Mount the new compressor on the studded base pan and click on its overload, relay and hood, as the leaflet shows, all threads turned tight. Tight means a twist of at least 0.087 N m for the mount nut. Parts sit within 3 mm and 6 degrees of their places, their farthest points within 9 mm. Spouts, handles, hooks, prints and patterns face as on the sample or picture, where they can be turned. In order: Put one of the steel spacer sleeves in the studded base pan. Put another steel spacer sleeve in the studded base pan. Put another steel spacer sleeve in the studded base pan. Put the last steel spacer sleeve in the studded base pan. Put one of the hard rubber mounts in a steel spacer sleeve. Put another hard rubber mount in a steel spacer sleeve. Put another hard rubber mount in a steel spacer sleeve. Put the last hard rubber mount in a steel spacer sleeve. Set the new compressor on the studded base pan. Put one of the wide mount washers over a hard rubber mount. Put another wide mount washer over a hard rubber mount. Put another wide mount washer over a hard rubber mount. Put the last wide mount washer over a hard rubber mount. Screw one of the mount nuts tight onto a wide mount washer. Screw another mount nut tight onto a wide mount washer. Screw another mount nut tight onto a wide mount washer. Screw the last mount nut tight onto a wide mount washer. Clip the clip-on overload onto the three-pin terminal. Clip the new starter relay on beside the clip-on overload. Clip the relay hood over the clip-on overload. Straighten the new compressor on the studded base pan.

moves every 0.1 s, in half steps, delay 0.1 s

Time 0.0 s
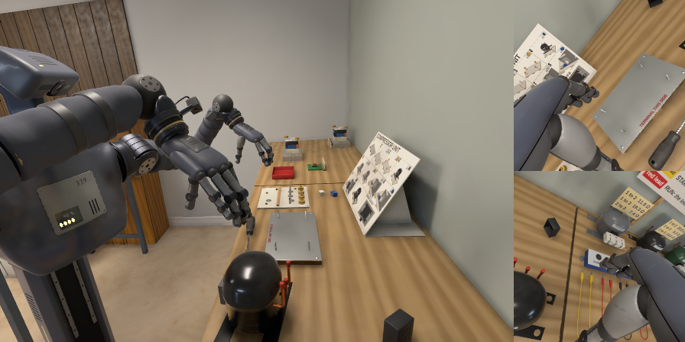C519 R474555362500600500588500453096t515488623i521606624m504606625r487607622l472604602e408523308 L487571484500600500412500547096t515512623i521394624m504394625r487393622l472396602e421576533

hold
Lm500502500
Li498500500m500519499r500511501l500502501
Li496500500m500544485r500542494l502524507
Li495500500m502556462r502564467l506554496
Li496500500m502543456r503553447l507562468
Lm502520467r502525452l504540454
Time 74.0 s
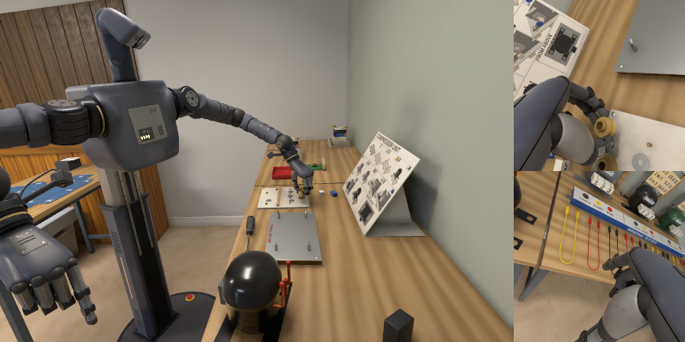C519 R417579338500600500588500452072t515488623i515605624m506543574r490540566l478539560e320516371 L535621523500600500439500579022t515472624i524434625m506436625r490458560l478460554e470548598

L495488446
L492482428e518532467
L488480408e524540454
L489478397
R500500500 L489480393
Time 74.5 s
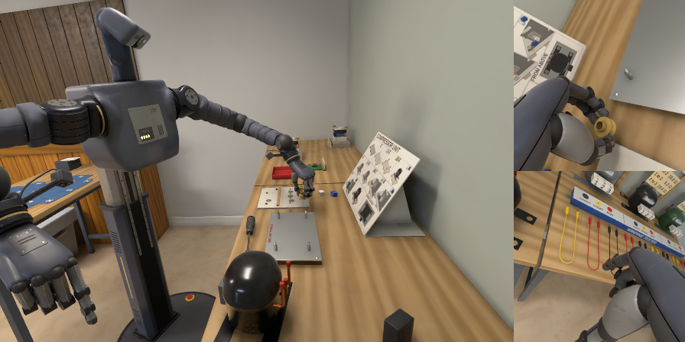C519 R417579338500600500588500452072t515488623i515605624m506543574r490540566l478539560e320516371 L533617505500600500439500579022t516472624i524434625m506436625r490459559l478460554e475558587

L489482393
L487484392
L487486392
L487488392
L487490392
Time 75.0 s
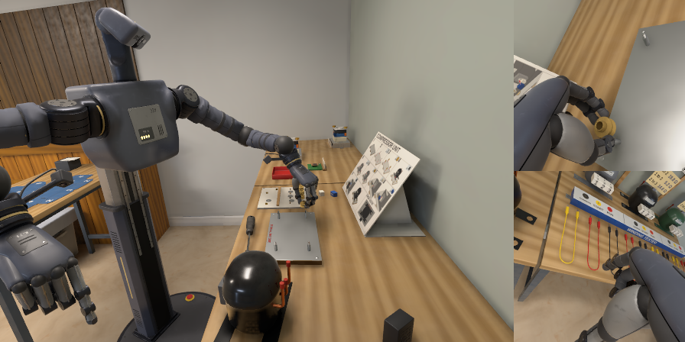C519 R417579338500600500588500452072t515488623i515605624m506543574r490540566l478539560e320516371 L530613476500600500439500579022t516472624i524434625m506436625r490458559l478460554e482570565

L489492393
L489496393t499495499
L488498395
L489500402
L490500415
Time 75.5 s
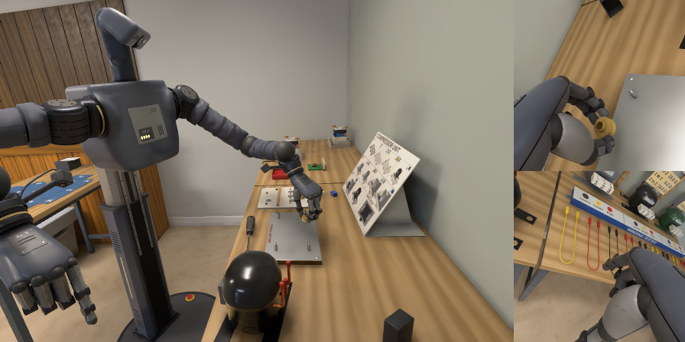C519 R417579338500600500588500452072t515488623i515605624m506543574r490540566l478539560e320516371 L527611448500600500439500579022t515472624i524434625m506436625r490458559l478460554e485574539

L493500437
L495500460
L497502479
hold
hold
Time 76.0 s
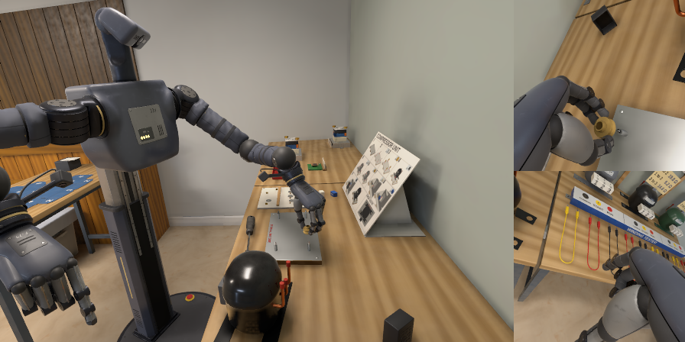C519 R417579338500600500588500452072t515488623i515605624m506543574r490540566l478539560e320516371 L526612435500600500439500579022t515472624i524434625m506436625r490458559l478460554e485574529

L500498500
hold
hold
L502510501
L502520501
L499530502
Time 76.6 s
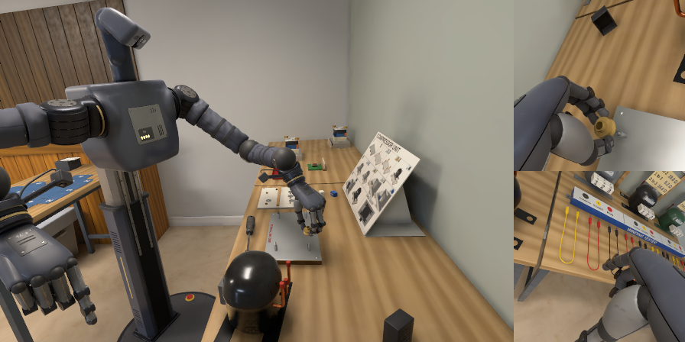C519 R417579338500600500588500452072t515488623i515605624m506543574r490540566l478539560e320516371 L526614435500600500439500579022t515472624i524434625m506436625r490458559l478460554e485574529

L500532500
L500530500
L502524501
L499518502
L499516502
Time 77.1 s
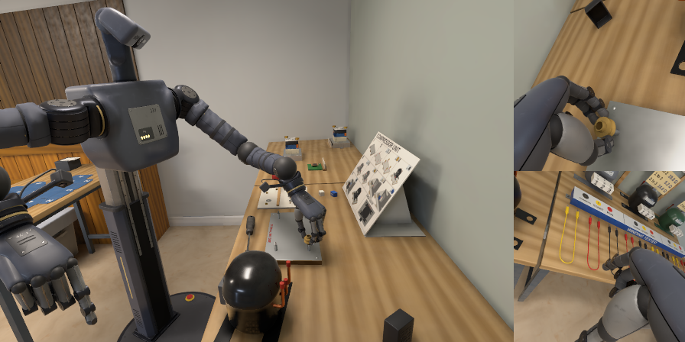C519 R417579338500600500588500452072t515488623i515605624m506543574r490540566l478539560e320516371 L526621435500600500439500579022t515472624i524434625m506436625r490458559l478460554e483576529

L500510500
L503506499
L500502500
L499500502
L497500501
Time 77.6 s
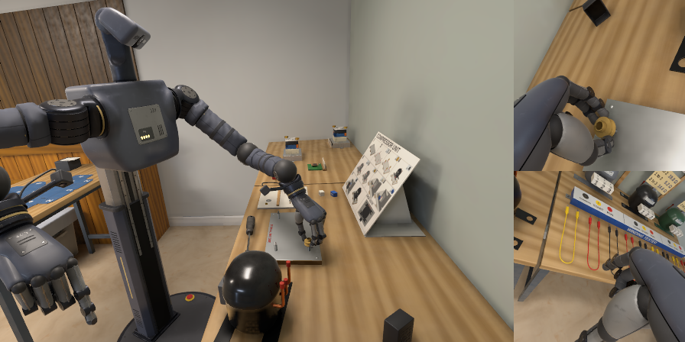C519 R417579338500600500588500452072t515488623i515605624m506543574r490540566l478539560e320516371 L526622435500600500439500579022t515472624i524434625m506436625r490458559l478460554e482577529

hold
L500502500
hold
hold
hold
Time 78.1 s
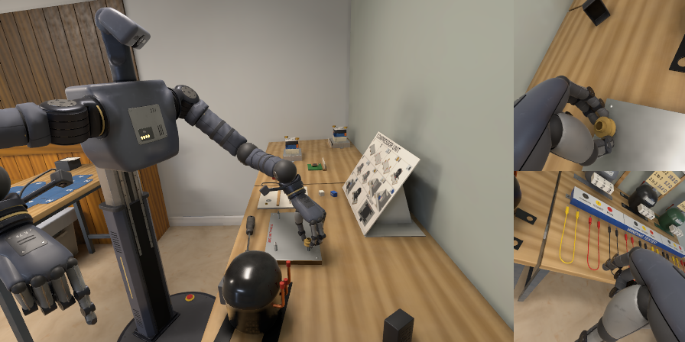C519 R417579338500600500588500452072t515488623i515605624m506543574r490540566l478539560e320516371 L526622435500600500439500579022t515472624i524434625m506436625r490458559l478460554e482577529

Lt502487497i499506499m500507498
Lt503475492i498512497m500512495
Lt504466486i498517495m500517493r500499498l500499499
Li498517494m500517492l500499498
Lt504467485i498518494m499518492r500499498
Lr500499498l500499498
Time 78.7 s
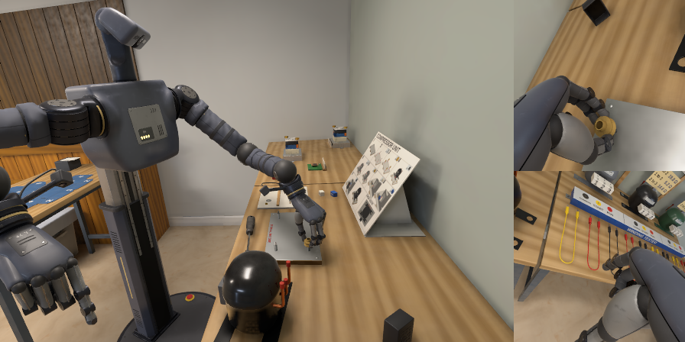C519 R417579338500600500588500452072t515488623i515605624m506543574r490540566l478539560e320516371 L526622435500600500439500579019t515470624i524435625m507436625r490458558l478459553e482577529

L500502500
L500508500
L500514500
L500520500
L499522502
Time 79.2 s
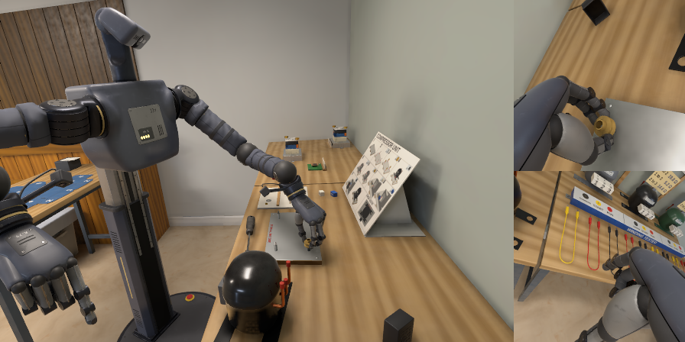C519 R417579338500600500588500452072t515488623i515605624m506543574r490540566l478539560e320516371 L526624435500600500439500579019t515470624i525436625m506437625r490457556l478458551e482577529

L499524502
L500524500
L500524500
L500520500
hold
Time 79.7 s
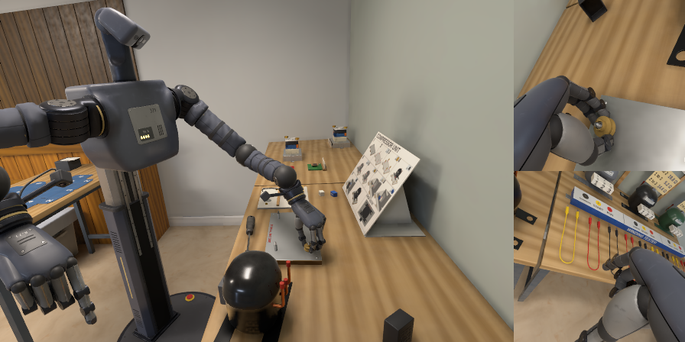C519 R417579338500600500588500452072t515488623i515605624m506543574r490540566l478539560e320516371 L526628435501600500439500579019t515470624i525436625m506437625r490457556l478458551e481578528

hold
L502508501t503474491i497513496m500513495
L502504501t501491498i499504499m500505499e505494503
L502500501t500501500i500499500m500499500
L504496502t500502500i501498500m500498500
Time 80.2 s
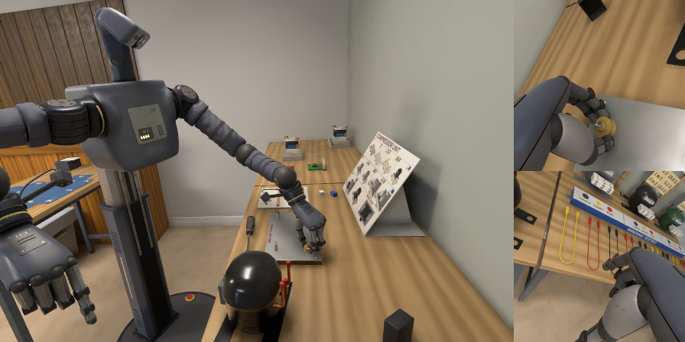C519 R417579338500600500588500452072t515488623i515605624m506543574r490540566l478539560e320516371 L526627435500600500439500579021t515472624i524435625m506437626r490457556l478458551e482577529

L504486502t500502500i500497500m500497500
L501474503t500503500i500496500m500496500
L501456507t500508500i499492500m500492500r500502503l501502502
L502446519t500506500i500494500r500501503l500501503
L507456554r500502507l501502506
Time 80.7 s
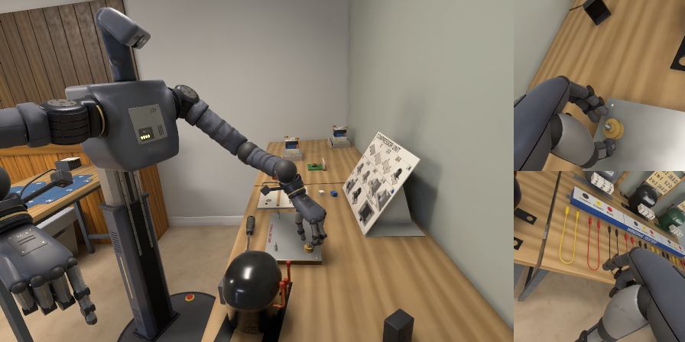C519 R417579338500600500588500452072t515488623i515605624m506543574r490540566l478539560e320516371 L527619437500600500439500579036t515479624i524427625m506428625r490458558l478460553e484575531

L510476587i500499500l500501503
L512488605r500500504l501502503
L511492607r500500502l501501503
L511494607r500500502
L510498604
